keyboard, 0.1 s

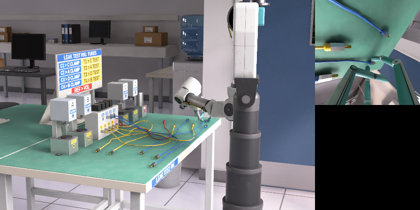R 253 556 2492, 30 74 60, 33 -67 66, 49, tips 0 53 154, 18 10 200, -17 10 199. Base. Camera 562, 0 18 98, 100 0 0

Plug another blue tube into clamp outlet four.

> x1 index -3 -2 0 middle 2 -2 1
